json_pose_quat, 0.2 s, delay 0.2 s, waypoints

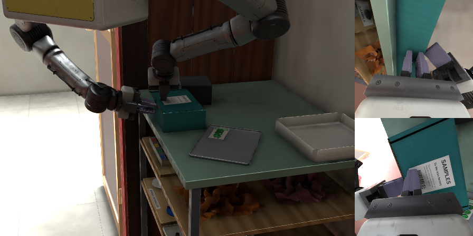R 379 -6 84, 42 28 -87, 57 -82 1, 0. L 340 18 49, 68 -68 -26, 18 -18 97, 12. Base. Camera -815 -748 563, 80 46 -37, 50 -86 1
{"right": {"position": [0.379, -0.006, 0.084], "rotation": [0.071, -0.921, -0.290, -0.249], "gripper": 0.000}, "left": {"position": [0.340, 0.018, 0.049], "rotation": [0.563, 0.733, 0.303, 0.232], "gripper": 0.012}, "base": [0.000, 0.000, 0.000]}

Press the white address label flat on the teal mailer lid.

{"right": {"position": [0.366, -0.017, 0.113], "rotation": [0.078, -0.921, -0.291, -0.245], "gripper": 0.039}, "left": {"position": [0.318, 0.049, 0.069], "rotation": [0.566, 0.734, 0.298, 0.229], "gripper": 0.052}}
